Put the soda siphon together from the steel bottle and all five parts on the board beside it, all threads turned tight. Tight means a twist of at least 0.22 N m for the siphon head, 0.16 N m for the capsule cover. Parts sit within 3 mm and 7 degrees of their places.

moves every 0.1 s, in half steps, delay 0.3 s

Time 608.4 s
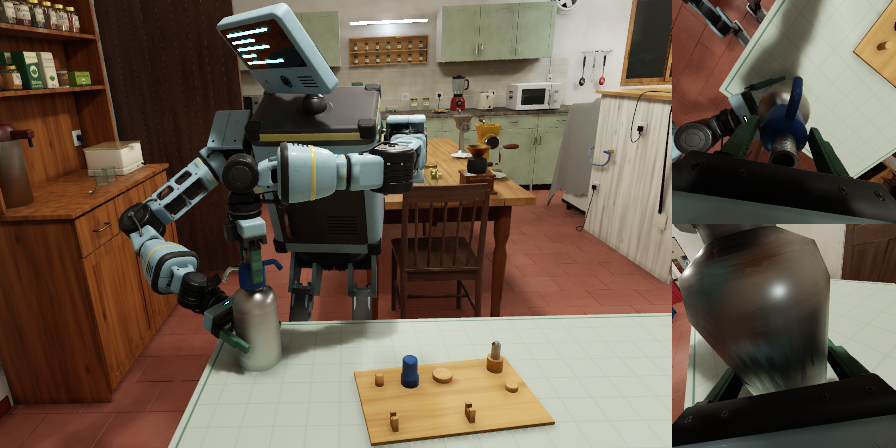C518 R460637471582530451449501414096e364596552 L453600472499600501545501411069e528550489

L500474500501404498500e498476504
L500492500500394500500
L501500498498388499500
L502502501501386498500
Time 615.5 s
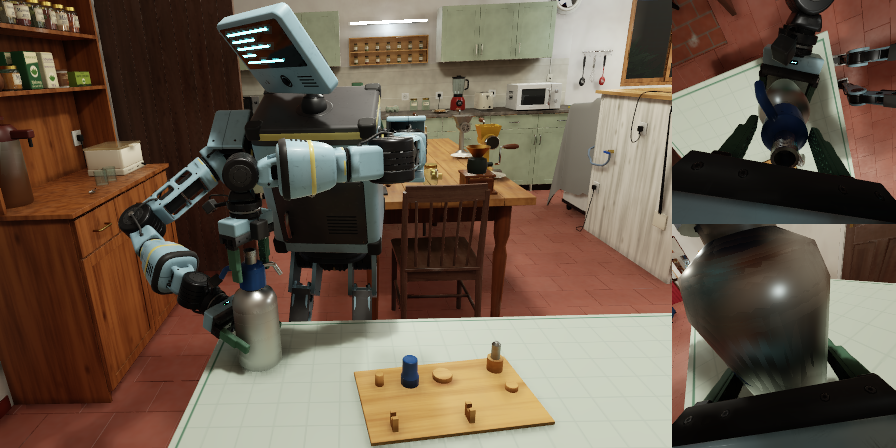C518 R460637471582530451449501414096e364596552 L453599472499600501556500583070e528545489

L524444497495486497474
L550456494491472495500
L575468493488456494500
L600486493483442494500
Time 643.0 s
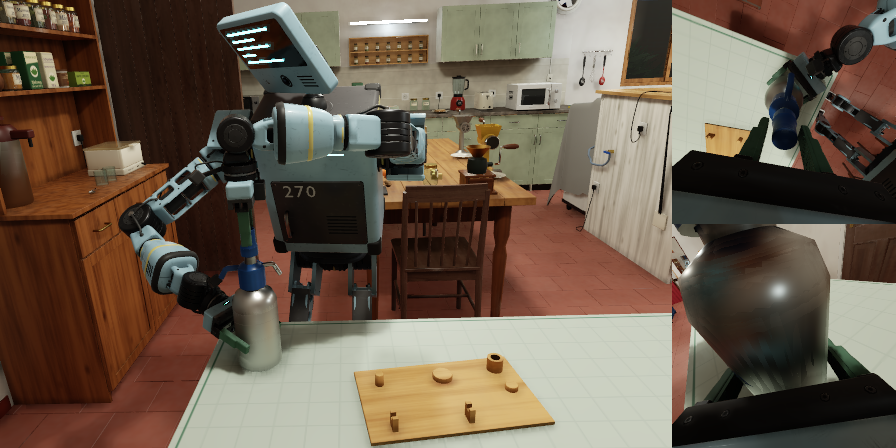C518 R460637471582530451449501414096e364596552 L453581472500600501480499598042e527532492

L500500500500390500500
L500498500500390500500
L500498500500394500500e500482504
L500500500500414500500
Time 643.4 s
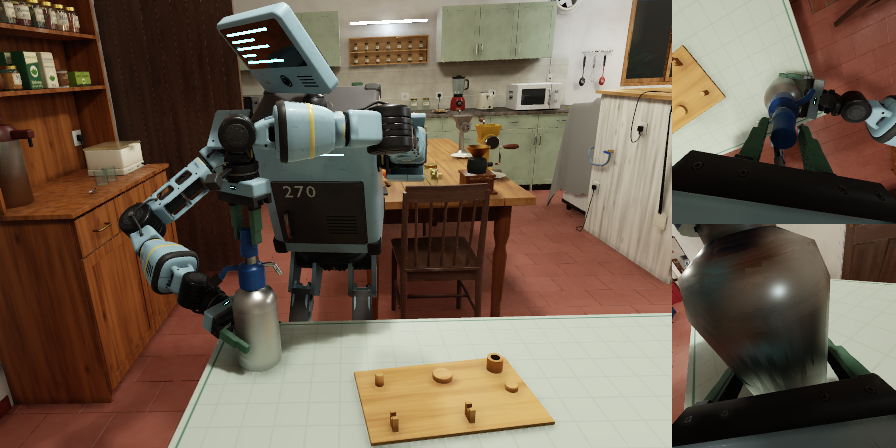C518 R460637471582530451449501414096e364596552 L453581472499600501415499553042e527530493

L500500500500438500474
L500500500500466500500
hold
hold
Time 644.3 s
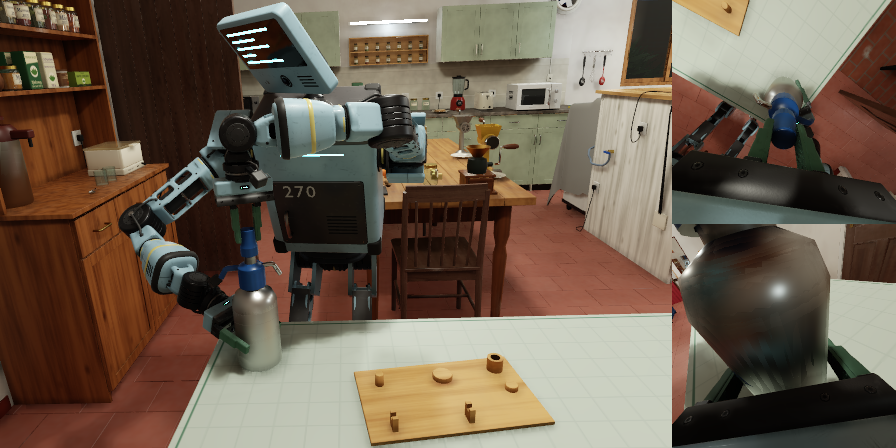C518 R460637471582530451449501414096e364596552 L453580472499600500406499466029e527526494

L500500500500600500500
L500500500500608500500
L502500501499612502500
L500500500499612502500
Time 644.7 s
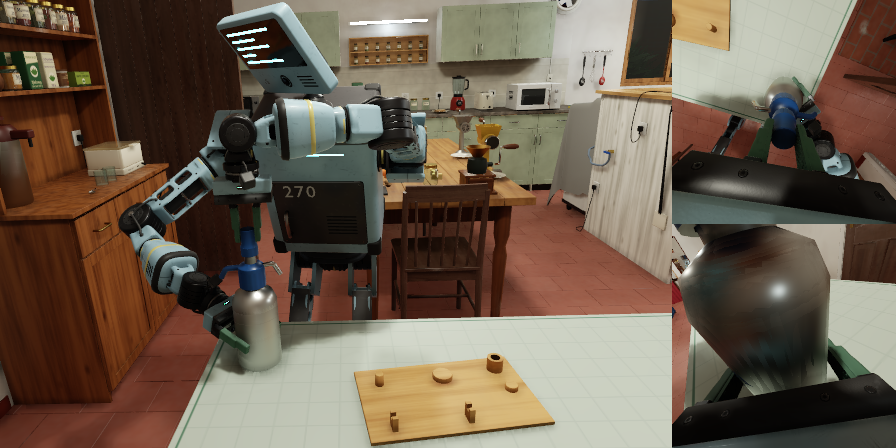C518 R460637471582530451449501414096e364596552 L453580472499600500400499500029e528527493

L500500500499610502500
L500500500499612502500e499506497
L500500500499612502500
L500500500499612502500
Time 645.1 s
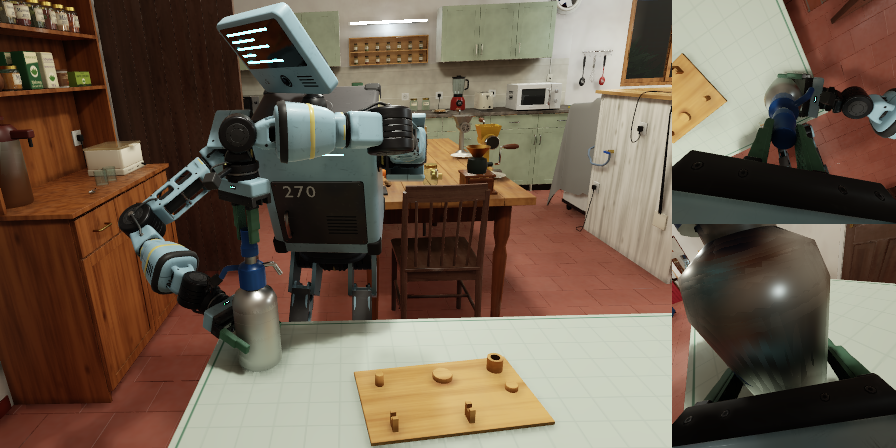C518 R460637471582530451449501414096e364596552 L453580472499600501440499580029e527532492

L500500500499612502500
L500500500499612502500
L500500500499612502500
L500500500501612503500
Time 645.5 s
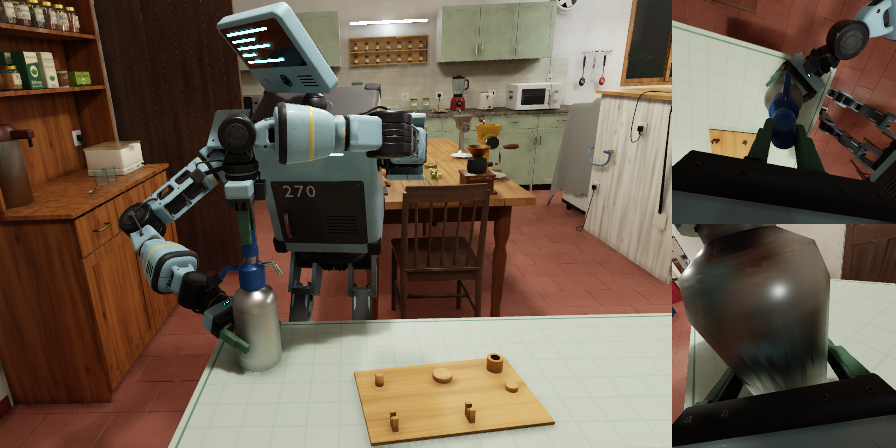C518 R460637471582530451449501414096e364596552 L453580472499600501509499600029e527533492

L498500499501612503500
L498500499501610503500
L499500502501612503500
L499500502501612503500
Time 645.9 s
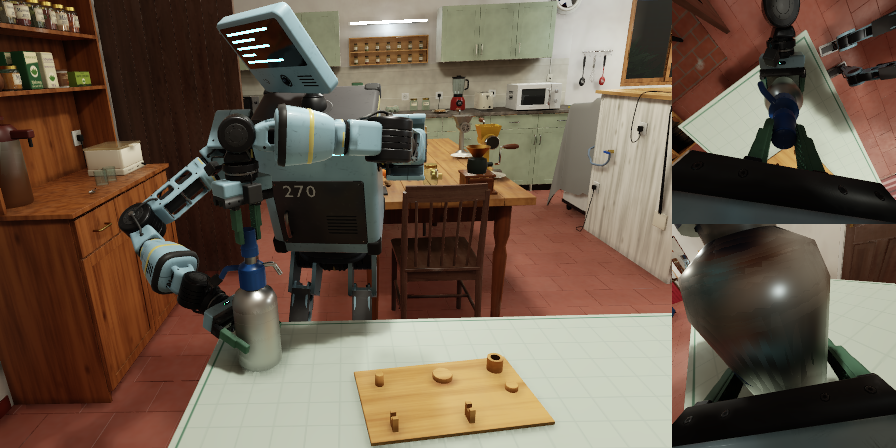C518 R460637471582530451449501414096e364596552 L453581472500600500580500560029e527535491

L500500500501612503500
L500500500501612503500
L500500500501608503500
L497500501501588503500
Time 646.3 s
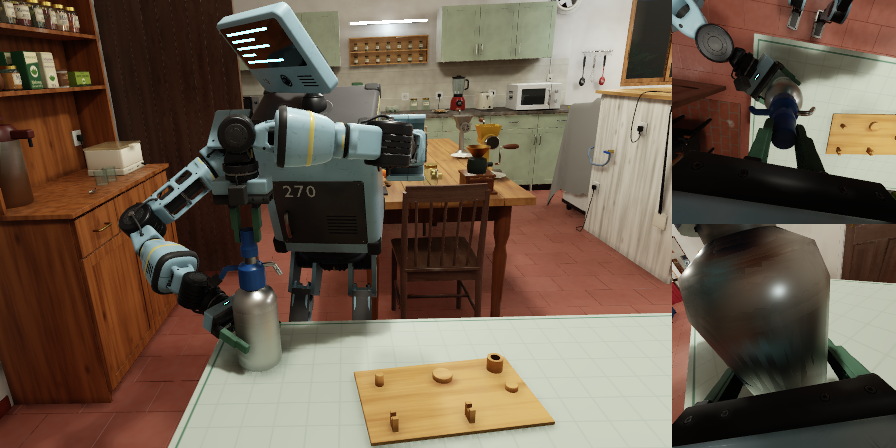C518 R460637471582530451449501414096e364596552 L453581472500600500598500481029e527537491

L497498501501564503500
L499498502502534501500
hold
hold
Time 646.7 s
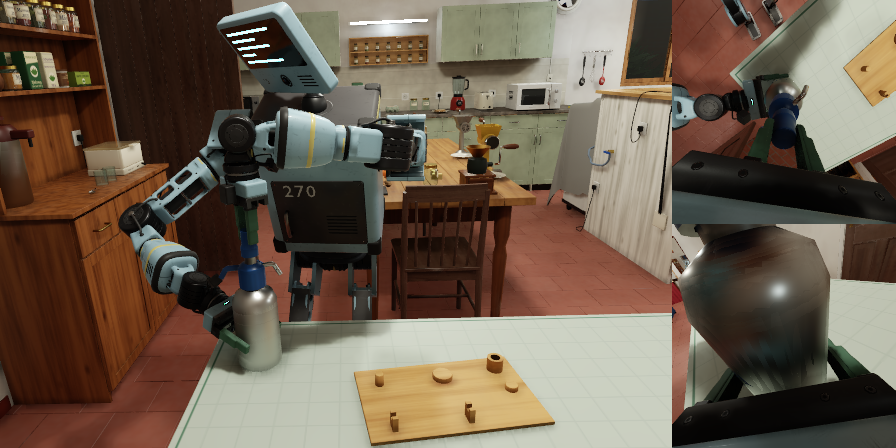C518 R460637471582530451449501414096e364596552 L453581472499600500557500418029e527539491

hold
hold
L500498500502500501513
hold
L500500500
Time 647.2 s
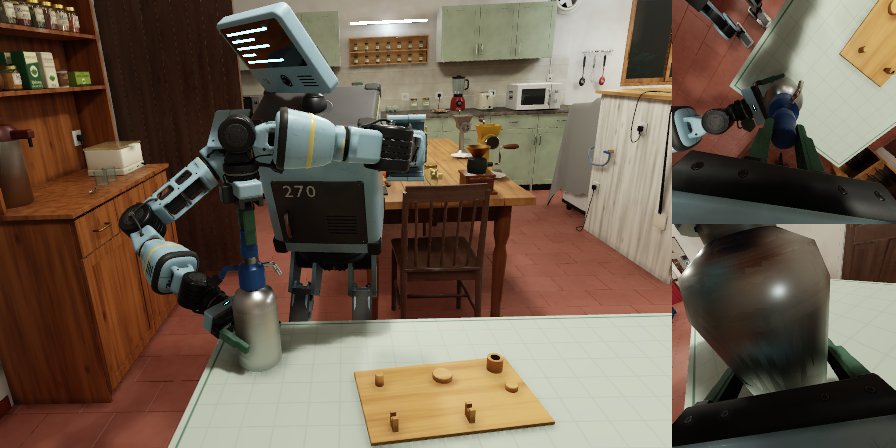C518 R460637471582530451449501414096e364596552 L453581472499600500545500410029e527539491

hold
L500502500500488500500
L500500500500466500500
L500500500500440500500
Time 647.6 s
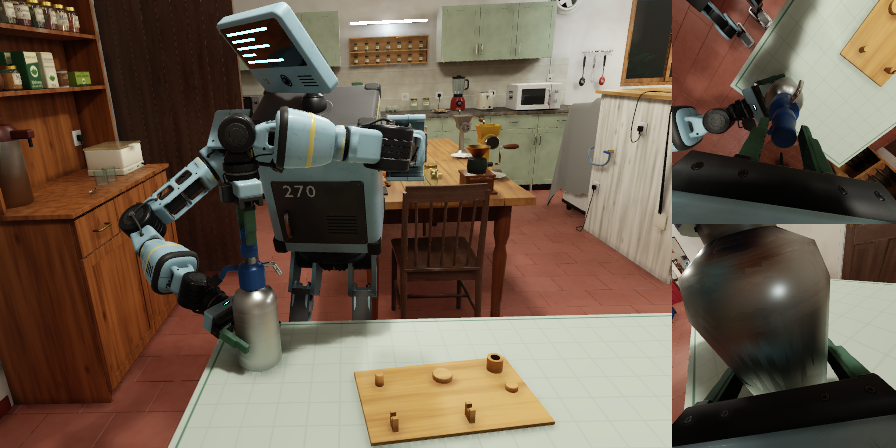C518 R460637471582530451449501414096e364596552 L453580472499600500544501410042e527539491

L500500500502414501500e506490501
L500500500502396501500
L500498500500392500500
L500500500501392498500
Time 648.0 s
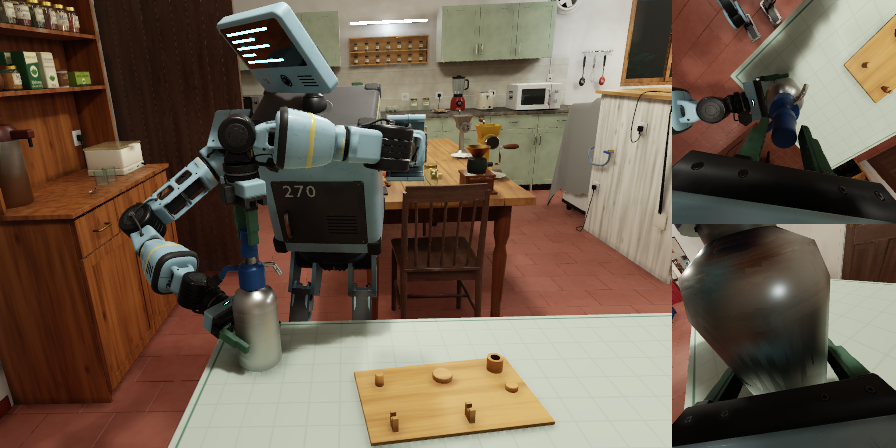C518 R460637471582530451449501414096e364596552 L453581472499600501571501430042e527538491

L502500501503392499500
L502500501502390501500
L500500500500390500500
L500500500500392500500
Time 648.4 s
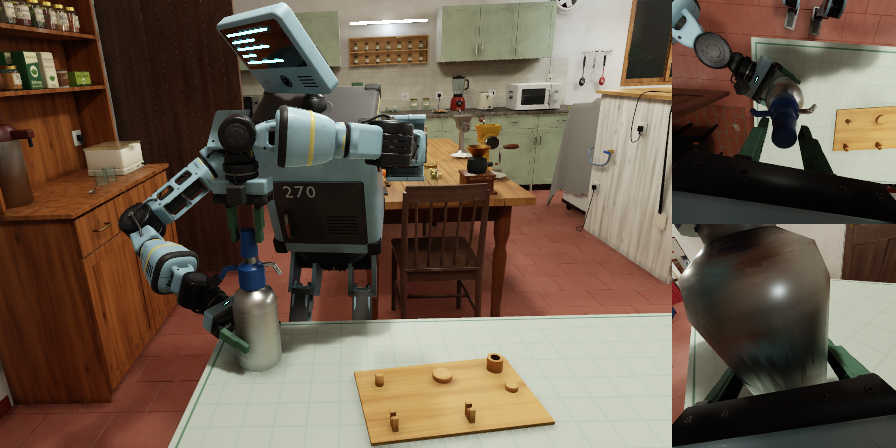C518 R460637471582530451449501414096e364596552 L453581472499600501600501492042e527537491

L500500500500392500500
L500500500501392498500
L500500500503392499500e500484504
L500500500500392500500
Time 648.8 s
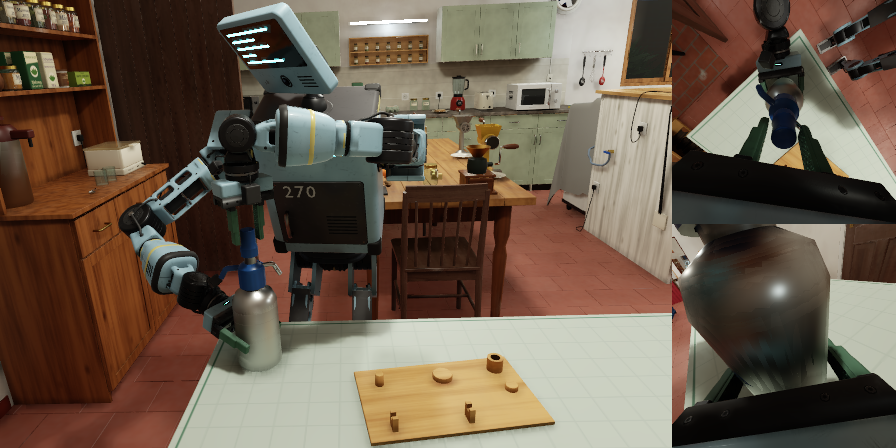C518 R460637471582530451449501414096e364596552 L453581472498600500567501575042e528535491

L500498500500392500500
L500500500502390501500
L500500500502392501500
L502500501501392498500
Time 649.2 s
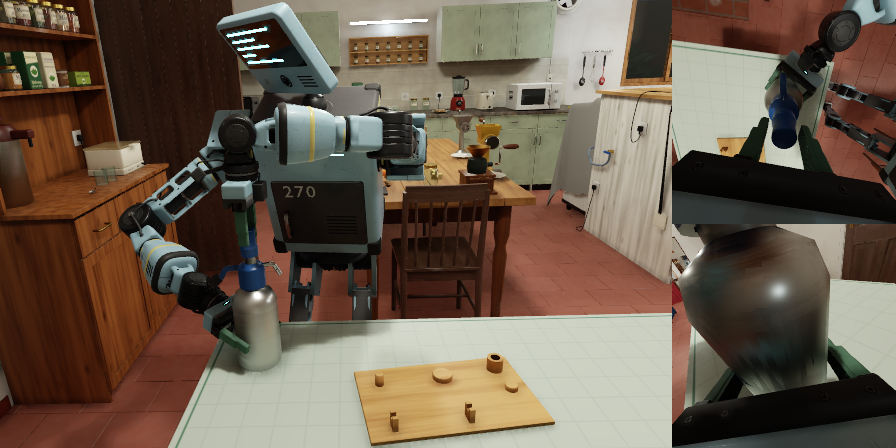C518 R460637471582530451449501414096e364596552 L453581472499600500502500600042e528532492

L502500501501392498500
L500500500500392500500
L500500500500392500500
L500498500501404498500
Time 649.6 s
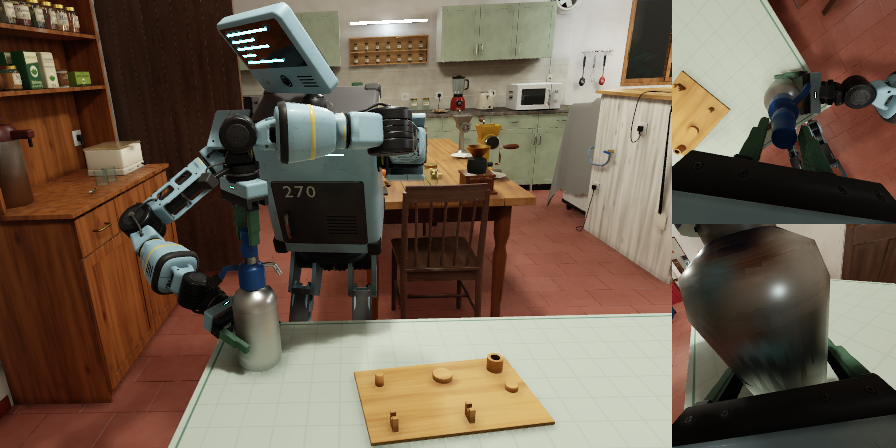C518 R460637471582530451449501414096e364596552 L453581472499600501422498562042e528530493

L500500500503424499500
L500500500500452500500
L500500500500480500500
L500500500500496500500
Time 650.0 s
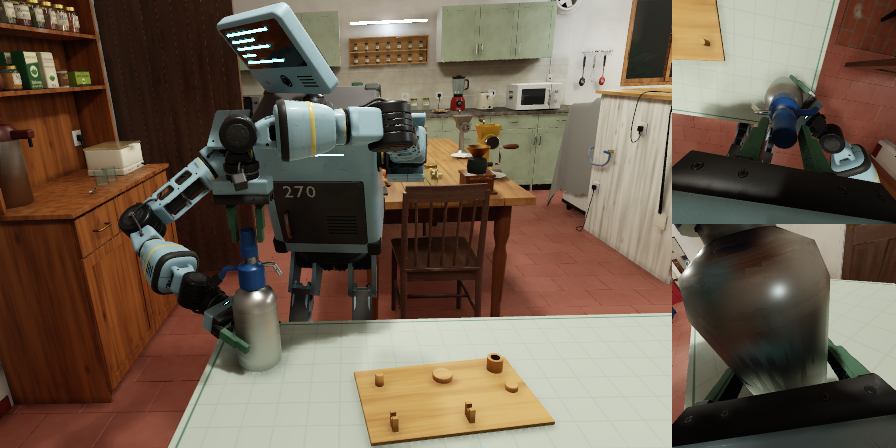C518 R460637471582530451449501414096e364596552 L453581472499600501400499493042e527528493

hold
L500500500500500500474
hold
hold
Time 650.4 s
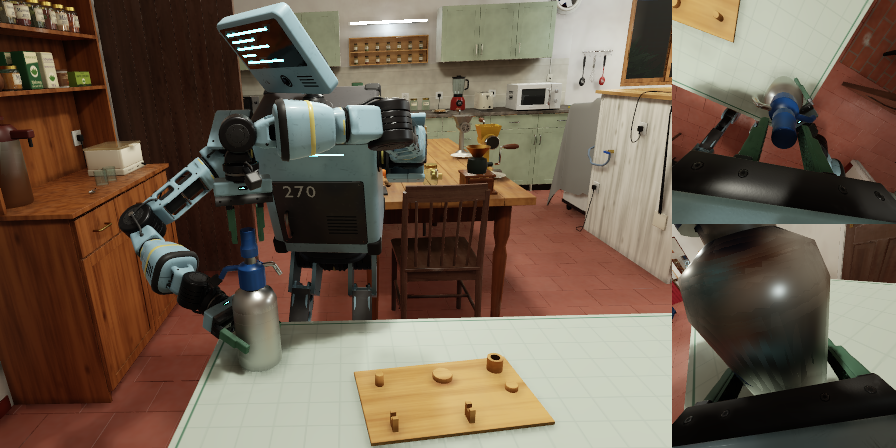C518 R460637471582530451449501414096e364596552 L453581472499600501402499478042e527527493

hold
hold
hold
L500500500500524500500
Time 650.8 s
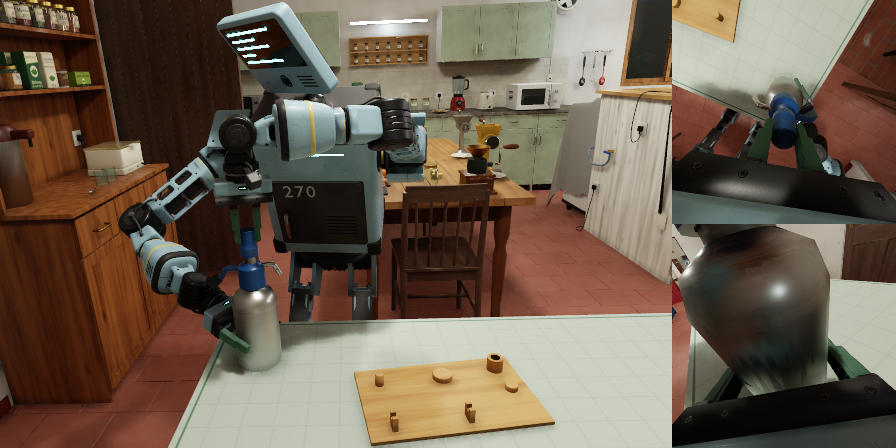C518 R460637471582530451449501414096e364596552 L453581472499600501402499478029e527527493

L500500500500554500500e500500500
L500500500499582502500
L500500500499604502500
L500500500499614502500
L500500500499618502500
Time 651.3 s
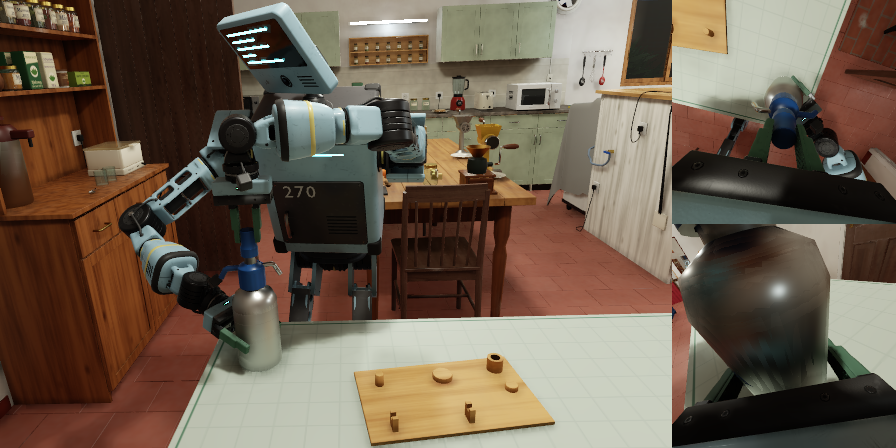C518 R460637471582530451449501414096e364596552 L453581472499600501401499514029e527528493

L500500500499618502500
L500500500499618502500
L500500500498618504500
L500500500498618504500
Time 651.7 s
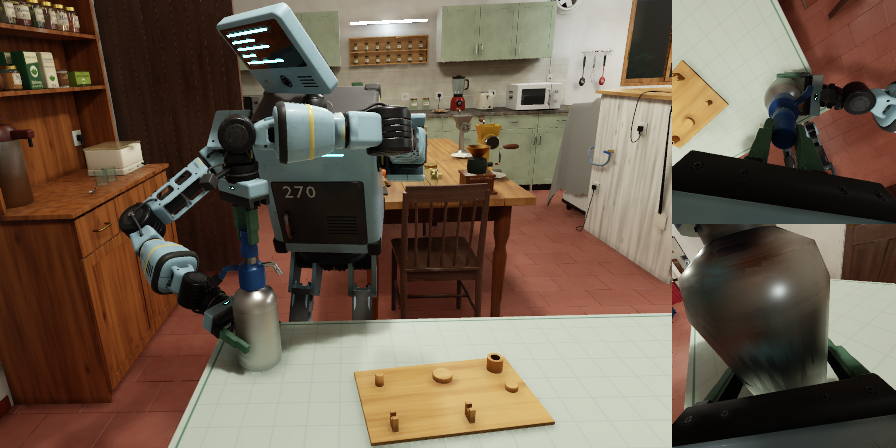C518 R460637471582530451449501414096e364596552 L453581472499600501447499585029e527531492

L500500500499618502500
L498500499499618502500
L500500500501616503500
L500500500501616503500
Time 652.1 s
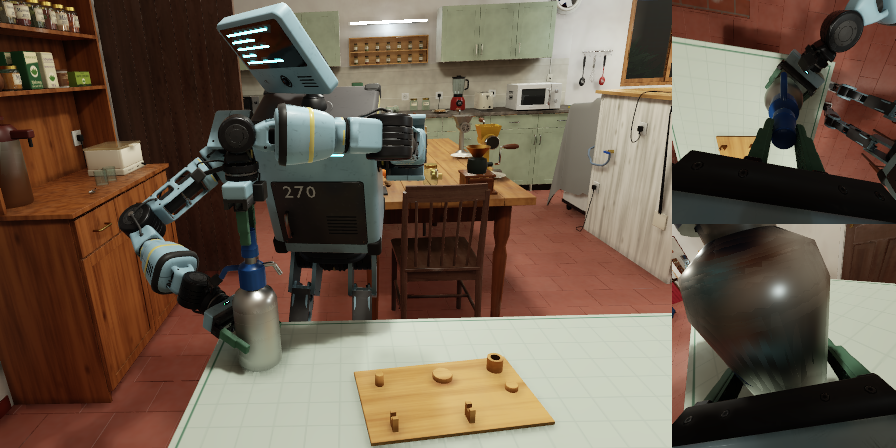C518 R460637471582530451449501414096e364596552 L453581472499600500521500598029e527534492

L500500500501618503500
L499500502501618503500
L499500502501618503500e503500499
L500498500501618503500
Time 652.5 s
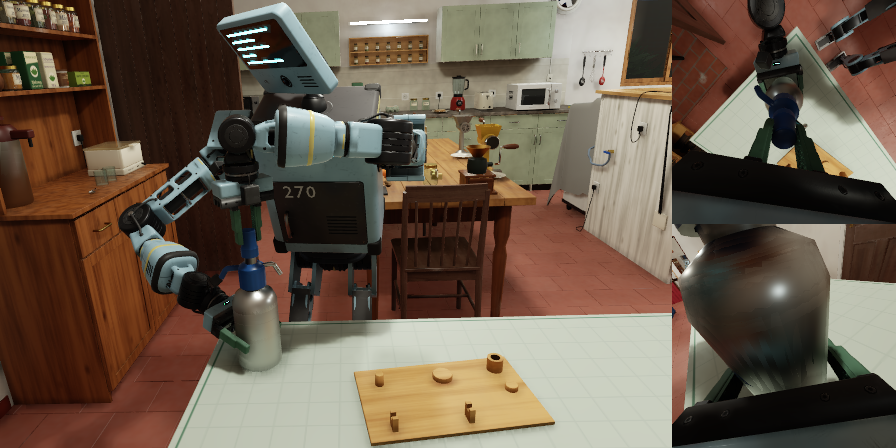C518 R460637471582530451449501414096e364596552 L453581472499600500589500546029e527536491

L498498499501618503500
L497498501501614503500
L499498502501594503500
L499498502501566503500
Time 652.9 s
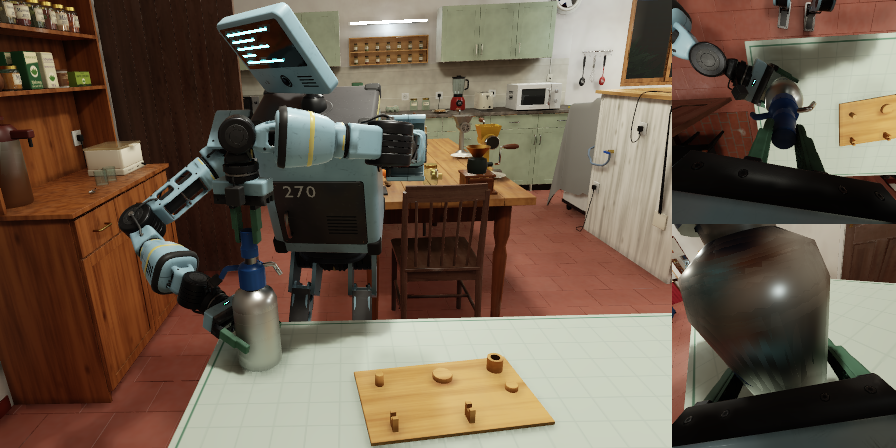C518 R460637471582530451449501414096e364596552 L453581472499600500592501461029e527537491

L499498502501536503500
hold
hold
hold
